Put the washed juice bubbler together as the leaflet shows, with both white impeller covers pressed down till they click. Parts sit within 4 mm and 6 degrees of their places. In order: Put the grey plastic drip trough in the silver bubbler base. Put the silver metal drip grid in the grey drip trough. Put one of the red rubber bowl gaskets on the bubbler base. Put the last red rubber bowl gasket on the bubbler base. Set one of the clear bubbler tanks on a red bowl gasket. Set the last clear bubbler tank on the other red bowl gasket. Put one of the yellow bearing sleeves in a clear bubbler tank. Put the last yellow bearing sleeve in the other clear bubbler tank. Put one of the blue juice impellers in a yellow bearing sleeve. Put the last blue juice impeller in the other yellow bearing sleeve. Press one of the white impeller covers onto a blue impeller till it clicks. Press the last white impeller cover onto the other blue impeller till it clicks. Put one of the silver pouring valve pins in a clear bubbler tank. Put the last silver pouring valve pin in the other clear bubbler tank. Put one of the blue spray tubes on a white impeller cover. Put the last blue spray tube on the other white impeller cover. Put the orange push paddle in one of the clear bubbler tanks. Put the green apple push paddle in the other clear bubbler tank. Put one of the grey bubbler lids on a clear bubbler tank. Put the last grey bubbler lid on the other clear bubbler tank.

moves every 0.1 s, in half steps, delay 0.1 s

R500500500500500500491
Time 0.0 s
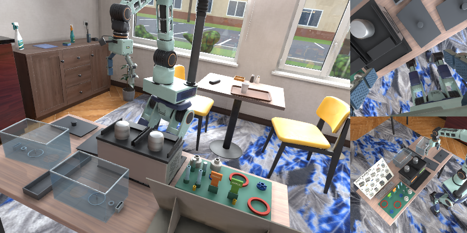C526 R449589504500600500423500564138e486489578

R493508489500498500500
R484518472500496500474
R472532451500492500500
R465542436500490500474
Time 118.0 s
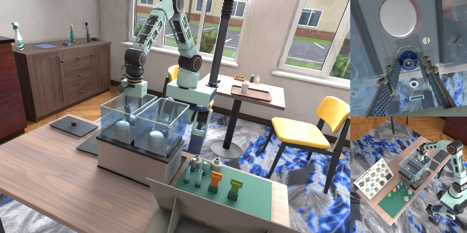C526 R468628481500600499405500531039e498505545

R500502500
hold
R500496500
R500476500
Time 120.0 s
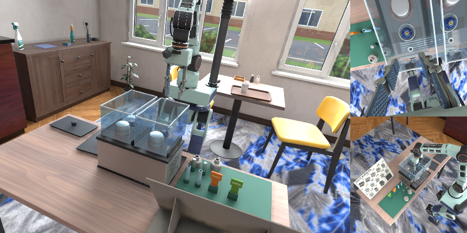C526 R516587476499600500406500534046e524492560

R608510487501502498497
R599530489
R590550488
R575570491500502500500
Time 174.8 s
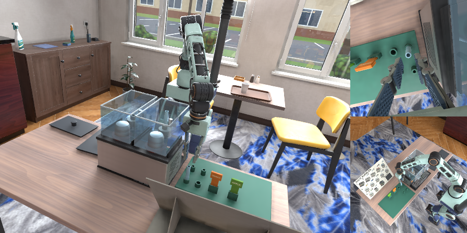C526 R534642441500600500407500537028e522525514

hold
R501520498
R501540498
R501550498
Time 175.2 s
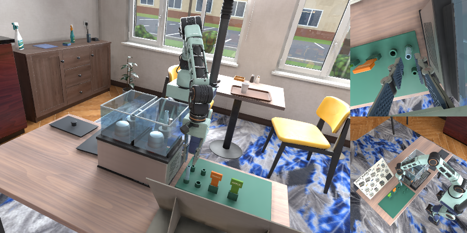C526 R534647441500600500407500537028e522527513

R500546500
R500538500
R500526500
R500514500
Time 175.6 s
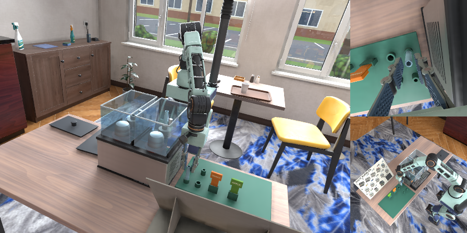C526 R535655441500600500407500537028e522532510

hold
hold
R500498500500500500472
hold
R500500500
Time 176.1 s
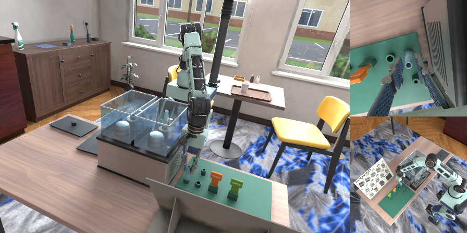C526 R534655441500600500407500537022e522532510

hold
hold
hold
hold
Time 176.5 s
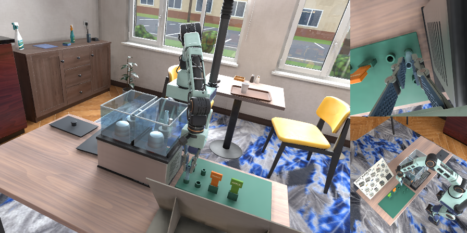C526 R534655441500600500407500537014e522532510

hold
R500480500
R500460500
R500444500
R500438500
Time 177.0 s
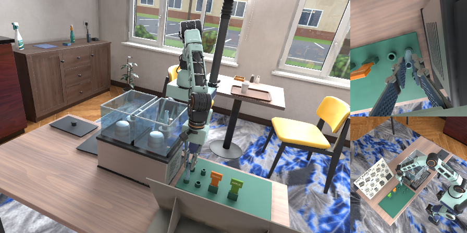C526 R534648441500600500407500537014e522528512

R500422500
R500408500
R500400500
R500398500
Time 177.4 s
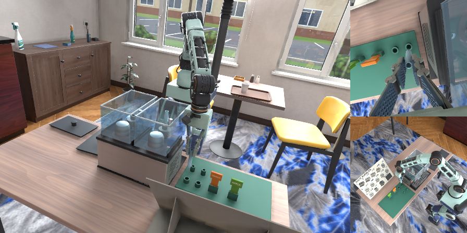C526 R534629441500600500407500537014e523519519

R501396498e497470528
R500396500
R495396503
R489398507
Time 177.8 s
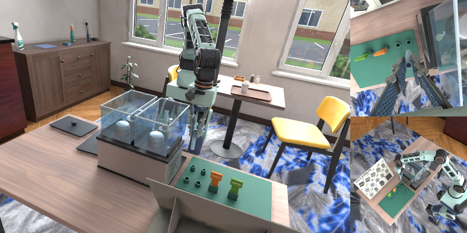C526 R534606441500600500407500537014e523512525

R482400511
R473406516
R463408522
R453412527
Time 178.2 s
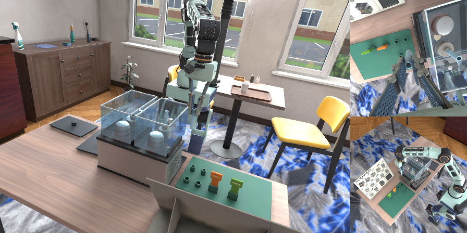C526 R528585445500600500407500537014e522506533

R442430535
R431446542
R421466547
R415482552
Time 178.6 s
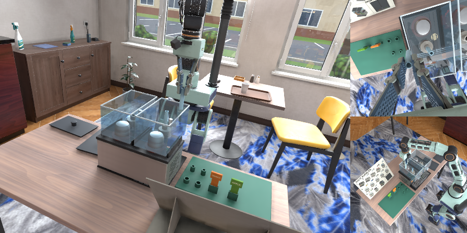C526 R514572454500600500407500537014e518501542

R413496553
R410500554
R411504553
R413506553
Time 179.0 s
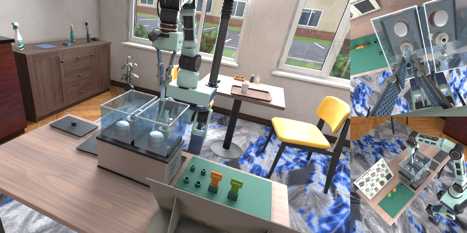C526 R494572465500600500407501537014e515497551

R415514554
R418528551
R427548543
R439566537
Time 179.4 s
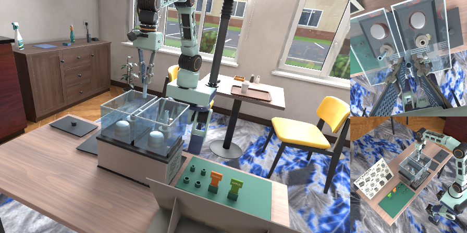C526 R477578476501600500407501537014e511496556

R453576528
R463576522
R481562513
R494544506
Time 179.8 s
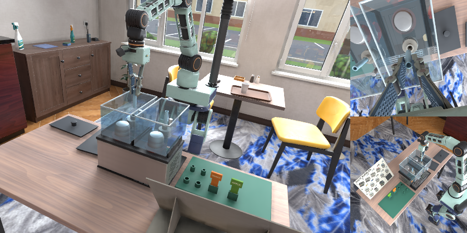C526 R469594481501600500407500537014e507497555

R499524502e490502499
R500512500
hold
R500502500
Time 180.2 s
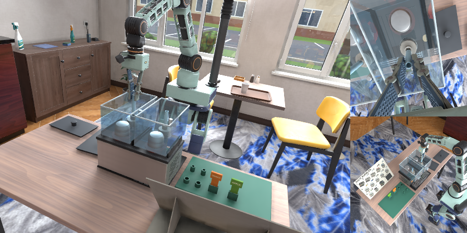C526 R468598481500600500407500537014e506497555

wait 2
R501504498500498500500
R501510498500496500500
R501512498500496500500
R500510500499496502500
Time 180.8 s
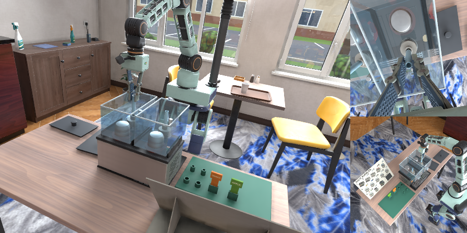C526 R468599481500600500406500535014e505498554

R500510500499494502500
R500508500500494500500
R500510500
R500508500498496499500
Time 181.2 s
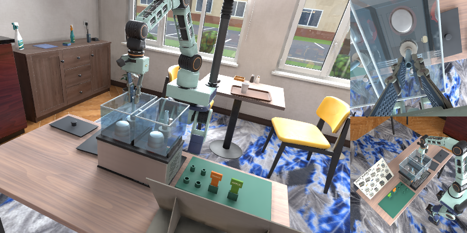C526 R468601481499600500405499532014e505498554

hold
R500502500
hold
R500500500
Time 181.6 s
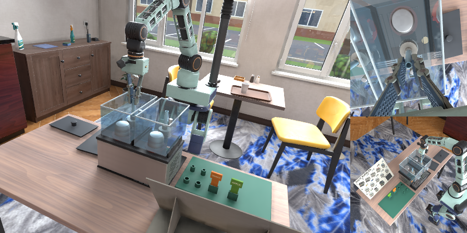C526 R468603481500600499405500530014e505498554

R500500500
R500508500
R500516500
R500516500
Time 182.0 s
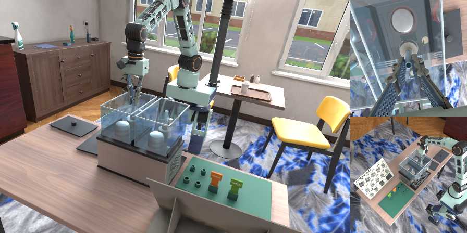C526 R468604481500600499405500530014e504498553

R500512500500500500512
R500506500
hold
hold
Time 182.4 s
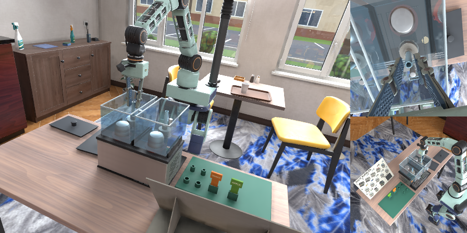C526 R468606481500600499405500530027e504499553

R500498500
R500478500
R503452499
R510432495
R522424491500500500505
